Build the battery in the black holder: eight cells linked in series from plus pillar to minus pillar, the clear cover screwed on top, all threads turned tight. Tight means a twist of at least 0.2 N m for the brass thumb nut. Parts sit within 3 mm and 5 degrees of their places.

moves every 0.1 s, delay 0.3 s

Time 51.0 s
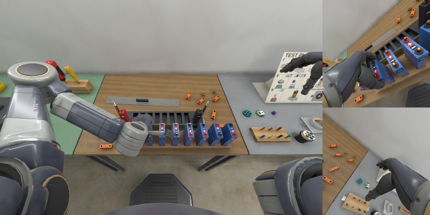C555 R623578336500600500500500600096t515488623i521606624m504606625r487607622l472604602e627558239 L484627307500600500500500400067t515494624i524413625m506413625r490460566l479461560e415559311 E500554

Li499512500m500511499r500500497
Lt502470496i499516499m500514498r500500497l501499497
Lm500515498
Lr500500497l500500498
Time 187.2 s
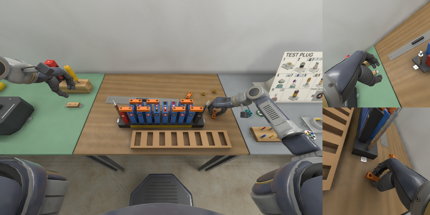C555 R579653347500600500410500543013t515532624i524560626m506561625r490540563l479539557e614597263 L404592335500600500500500400029t514475624i524431625m506431625r490460566l479461560e372553238 E500554

R500486499500502500500
R500472499500505500500t502515495r500501497l500501498
R500459499500509500500
R500451499500512500500e512480494
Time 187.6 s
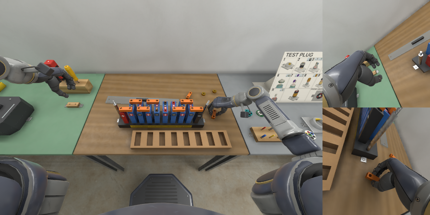C555 R579652347500600500410500544013t514532624i524560626m506561625r490540560l479540554e614597263 L404592335500600500500500400029t514475624i524431625m506431625r490460566l479461560e372553238 E500554

R500447498500514500500r500501498l500501499e513475495
R499446499500514500500e511476497
R494448499500515500500e510476498
R488450498500516500500r499501499l500501499e509474501
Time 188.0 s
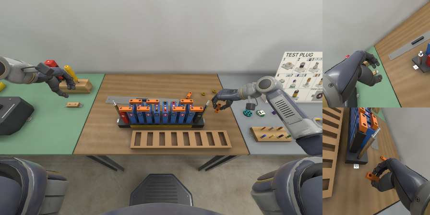C555 R579634347500600500417500556013t515532624i524560626m506561625r490541558l479540552e618591260 L404592335500600500500500400029t514475624i524431625m506431625r490460566l479461560e372553238 E500554

R479457498500518501500e506475505
R469465497500518501500e504476509
R459476497500518500500
R452487497500517500500
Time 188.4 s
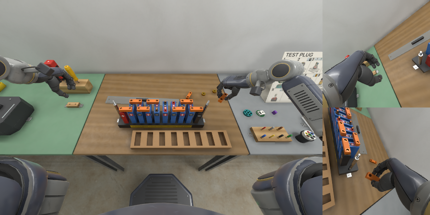C555 R575612347501600500433500574013t515532624i524560626m506561625r490542556l478542551e622580259 L404592335500600500500500400029t514475624i524431625m506431625r490460566l479461560e372553238 E500554

R448496496500516501500
R447501496500515501500e487486538
R448503496500515501500 Le500498500
R448503496500514501500
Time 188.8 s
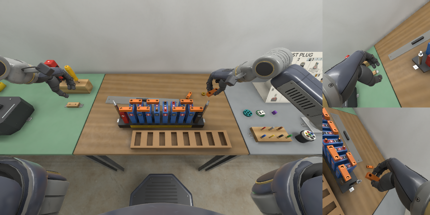C555 R557603346501600500454500589013t515532624i524560626m506561625r490542556l478542551e623570267 L404592335500600500500500400029t514475624i524431625m506431625r490460566l479461560e372553238 E500554

R447504496500514501500
R448505496500515501500
R449506496500515501500
R452508496500514500500e448497542
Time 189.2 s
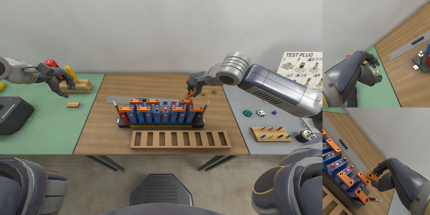C555 R534605344500600500474500597013t515532624i524560626m506561625r490542556l478542551e614565285 L404592335500600500500500400029t514475624i524431625m506431625r490460566l479461560e372553238 E500554

R467514497500511500500e462500527
R484517498501508500500
R496512498
R500504498500501501500
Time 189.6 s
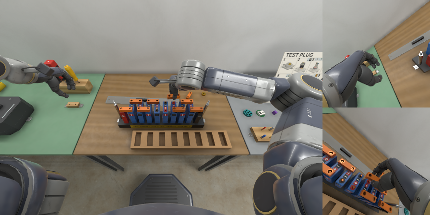C555 R512608343500600500495500600013t515532624i524560626m506561625r490542556l478542551e594564305 L404592335500600500500500400029t514475624i524431625m506431625r490460566l479461560e373553238 E500554

hold
hold
R501499499500501500500
R502499499500503500500
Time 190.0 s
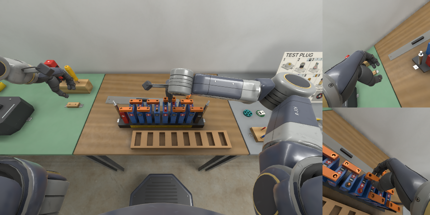C555 R510613343500600500500500600013t515532624i524560626m506561625r490542556l478542551e588566309 L404592335500600500500500400029t514475624i524431625m506431625r490460566l479461560e373553238 E500554

R502500499500504500500
R502500498500503500500
Rt502514496m500492497r500501500
R501501499
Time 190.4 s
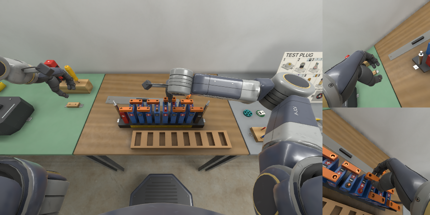C555 R510613343500600500502500600013t515532624i524560626m506561625r490542556l478542551e588566309 L404592335500600500500500400029t514475624i524431625m506431625r490460566l479461560e373553238 E500554

R501504499
R501506499
R501508499
R501508499
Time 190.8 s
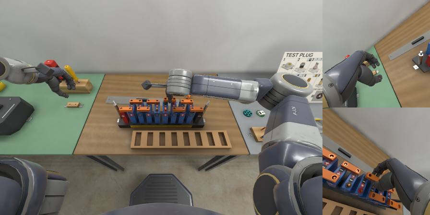C555 R510614343500600500505500600013t515532624i524560626m506561625r490543556l478542551e588566309 L404592335500600500500500400029t514475624i524431625m506431625r490460566l479461560e373553238 E500554

R501505499
hold
hold
hold
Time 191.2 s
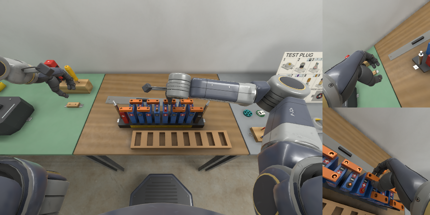C555 R510617343500600500505500600013t515532624i524560626m506561625r490543556l478542551e588568309 L404592335500600500500500400029t514475624i524431625m506431625r490460566l479461560e373553238 E500554

Rt501508498i499496499m500496498
Rt501500500i500499500m500499500
Rt500499500i500502500m500502500
Rt500497500i500503500m500503500
Rt500497500i500504500m500504500
R501497499t500501500i500499500m500499500
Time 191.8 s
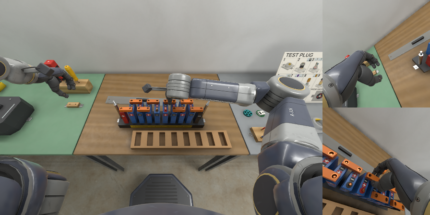C555 R510617343500600500505500600014t515531625i524560626m506561625r490543556l478542551e588569309 L404592335500600500500500400029t514475624i524431625m506431625r490460566l479461560e373553238 E500554

R501485499500499500500t500495500i500506500m500506500r500499504l500498503e501490501
R503475501500496500500m500505500l500499503e506484499
R510477509500490500500r500498507l500499503
R519485520500484500500l501498504
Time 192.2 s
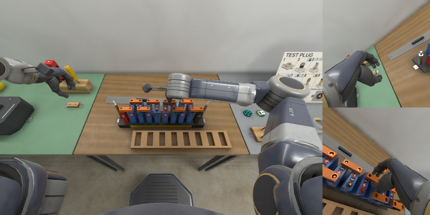C555 R510617343500600500505500600020t515528625i524564626m506564626r490543556l478542551e588568309 L404592335500600500500500400029t514475624i524431625m506431625r490460566l479461560e373553238 E500554

R528496529500481500500r500501503
R533504535500481500500r500500502l501499503
R534509538500481500500r500500502e524510479
R534511539501481500500l501500502e518508483
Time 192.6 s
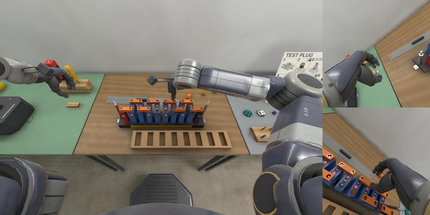C555 R513609346500600500494500600029t515524625i524569626m506569626r490541562l478541554e594564305 L404592335500600500500500400029t514475624i524431625m506431625r490460566l479461560e373553238 E500554

R534513538501481500500
R534514536500481500500r500499501l500500502
R532517534500480500500
R528521530501480500500
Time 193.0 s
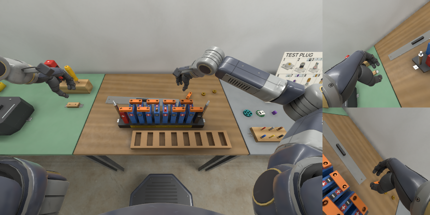C555 R528611364500600500463500593030t515524625i524569626m506569626r490541565l479539558e604567297 L404592335500600500500500400029t514475624i524431625m506431625r490460566l479461560e372553238 E500554

R522527525501481500500
R517533519501481500500
R510541510501481499500e481520508
R505546503501482499500e480520508
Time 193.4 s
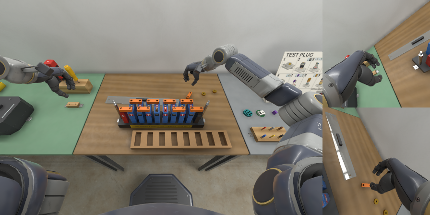C555 R542619379500600499438500578030t515524625i524569626m506569626r490540566l478539560e603574296 L404592335500600500500500400029t514475624i524431625m506431625r490460566l479461560e372552238 E500554

R502542500501486500500e482518506
R500532499501490500500
R500516499
hold
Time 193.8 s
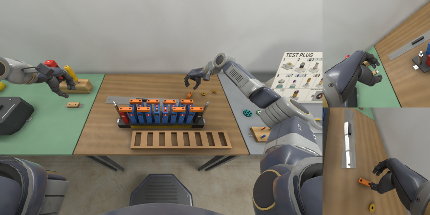C555 R546637385500600499419500558030t515524625i524569626m506569626r490540566l478539560e595583299 L404592335500600500500500400029t514475624i524431625m506431625r490460566l479461560e372553238 E500554

hold
hold
R501508498
R501516497500501500500
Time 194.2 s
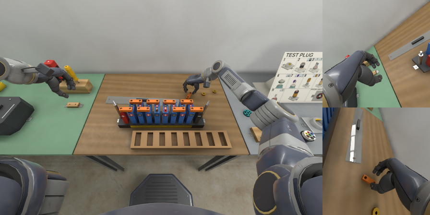C555 R546646385500600500414500551030t515524625i524569626m506569626r490540566l478539560e592587300 L404592335500600500500500400029t514475624i524431625m506431625r490460566l479461560e373553237 E500554

R500518497
R500514498t500505500i499494500m500495500
R500509498t500512500i499488500m500488500
R501504499t501506499i499496499m500497499l500500499
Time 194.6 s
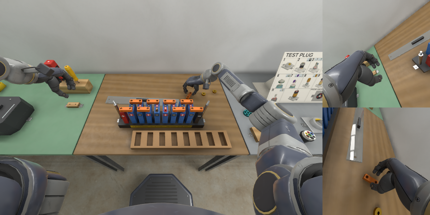C555 R547649384500600500414500551030t515524625i524569626m506569626r490540566l478539560e591589300 L404592335500600500500500400029t514475624i524431625m506431625r490460566l479461560e373553238 E500554

Ri500496499m500497499l501500500
Rt500504499i500496499m500497499
Rt500509498i500492499m500494499r500500498l501500499
Rt501515496i499491498m500492498r500500497l500500497
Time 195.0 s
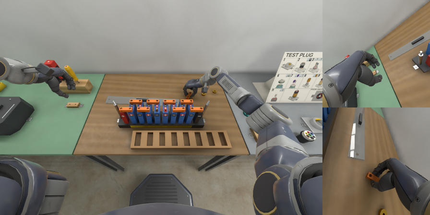C555 R547654384500600500414500552015t515531625i523561626m506562626r490540566l478539560e590591300 L404592335500600500500500400029t514475624i524431625m506431625r490460566l479461560e373553238 E500554

Rt501516495l501500497
Rt502516495m499493497r500500497l501500497
Rr500500497
Rt502515496l500500498
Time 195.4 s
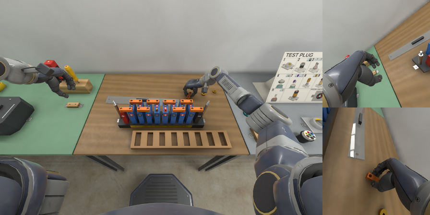C555 R547654384500600500414500552013t515531624i524559626m507560625r490540564l479539558e590591300 L404592335500600500500500400029t514475624i524431625m506431625r490460566l479461560e373553238 E500554

R500497499r500500497l500500498
R500485499500503500500
R501471499500506500500r500501497l500501498e513486499
R501458498500509500500
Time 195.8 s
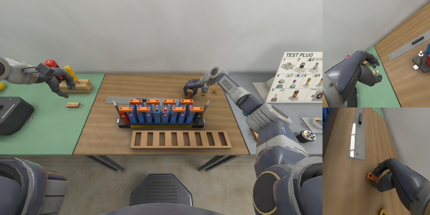C555 R547654384500600500414500552013t515532624i524559626m506560625r490540561l479539555e590591300 L404592335500600500500500400029t514475624i524431625m506431625r490460566l479461560e373553238 E500554

R498450495500512500500
R491451488500515500500r500501498l500501499
R483456480500517500500e520476492
R476464472500517500500
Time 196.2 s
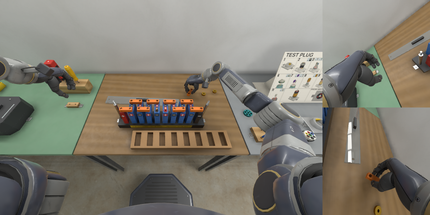C555 R547642384500600500419500559013t515532624i524559626m506560625r490540558l479540553e595586298 L404592335500600500500500400029t514475624i524431625m506431625r490460566l479461560e373553237 E500554

R471470466500516500500r500502499l500501499
R468476463500516501500
R467480461499515501500
R466482461499514501500e494484509
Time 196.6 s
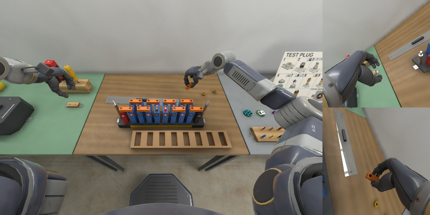C555 R540623376501600500435500576013t515532624i524559626m506560625r490541557l478541552e604576295 L404592335500600500500500400029t514475624i524431625m506431625r490460566l479461560e372553238 E500554

R466483461499514501500e489485513
R466483461500515501500e484486517
R466483461500515500500
R466483461499515500500
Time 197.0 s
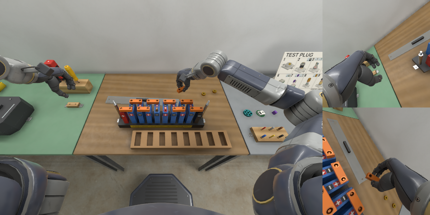C555 R526614360500600500453500588013t515532624i524559626m506560625r490543556l478542551e605569296 L404592335500600500500500400029t514475624i524431625m506431625r490460566l479461560e372553238 E500554

R467486462499516501500
R469495464500517501500e457492525
R473504469500516500500e456496522
R484516481499512500500e468505513
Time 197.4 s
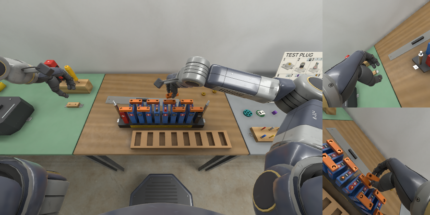C555 R511607344500600500474500597013t515532624i524559626m506560625r490543556l478542551e595563305 L404592335500600500500500400029t514475624i524431625m506431625r490460566l479461560e373553238 E500554

R496523493499508500500e486510505
R502516499
hold
hold
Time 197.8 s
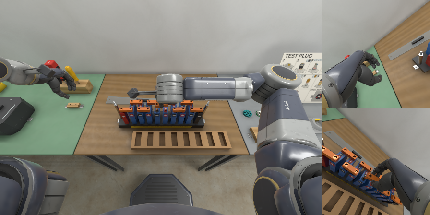C555 R500608332500600500494500600013t515532624i524559626m506560625r490543556l478542551e579563314 L404593335500600500500500400029t514475624i524431625m506431625r490460566l479461560e373553238 E500554

hold
R501500499500502500500
R501500499500504500500
R501500500500504500500
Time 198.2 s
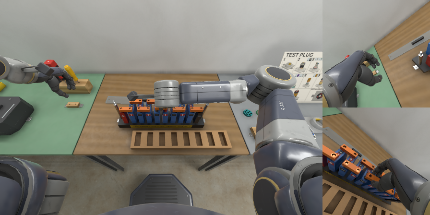C555 R499613331500600500499500600013t515532624i524559626m506560625r490543556l478542551e578564314 L404592335500600500500500400029t514475624i524431625m506431625r490460566l479461560e373552238 E500554

R501500500500503501500m500492496r499500500
R502503499500502500500
R502506498
R501508498
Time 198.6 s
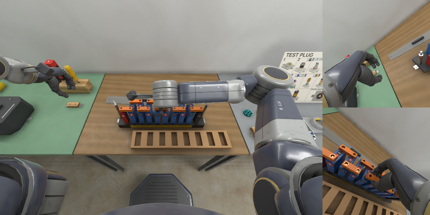C555 R500613331500600500504500600013t515532624i524559626m506560625r490543556l478542551e577564314 L404592335500600500500500400029t514475624i524431625m506431625r490460566l479461560e373553238 E500554

R500509499
R501506499
hold
hold
